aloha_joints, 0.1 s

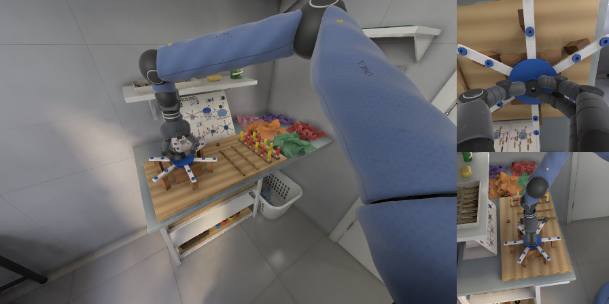R joints 119 11 -106 100 -76 26 75, 707 90 113, 0 -2 -100, -21 98 -2, 18, tips 0 -23 159, 15 17 160, -15 18 160. Torso joints 483. Base. Head -10 35. Camera 143 -18 516, 80 -14 -58, -17 -99 0
[2.074, 0.190, -1.857, 1.740, -1.331, 0.451, 1.315, 0.12, 0.000, -0.023, 0.159, 0.015, 0.017, 0.160, -0.015, 0.018, 0.160, 0.483, 0.000, 0.000, 0.000, -0.171, 0.610]

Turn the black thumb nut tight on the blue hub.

[2.075, 0.186, -1.858, 1.735, -1.336, 0.454, 1.318, 0.02, 0.000, -0.014, 0.154, 0.015, 0.011, 0.157, -0.015, 0.012, 0.157, 0.483, 0.000, 0.000, 0.000, -0.169, 0.611]
